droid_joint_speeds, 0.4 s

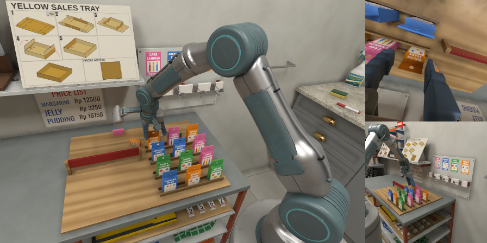R joints -19 38 96 -12 35 37, 643 176 921, 24 -4 -97, 17 99 0, 68. Torso joints 168. Base. Camera -40 434 1507, 69 -44 -57, -49 -87 7

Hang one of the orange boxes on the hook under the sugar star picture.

[0.02, 0.10, 0.02, -0.04, -0.13, 0.03, 0.25, 0.000, 0.000, 0.000, 0.000]
